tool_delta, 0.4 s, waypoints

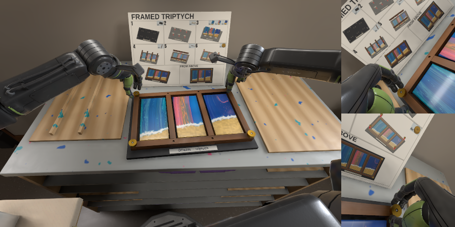R 247 444 515, 0 100 0, 33 0 94, 17, tips 15 30 124, 24 62 125, 6 63 125, -10 43 56, -22 42 51. L -137 403 449, 0 100 1, -30 1 -96, 33, tips 15 -23 124, 24 -71 125, 6 -71 126, -10 -40 66, -21 -39 59. Base. Head -16 50. Camera 494, 0 77 64, 100 0 0

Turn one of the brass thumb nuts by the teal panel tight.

R499500500500500500485t499518494i498490497m500492497r500499500l501499501 L561647504499500455499t500499500i500500500r500500500l500500500 B500500500 E501500
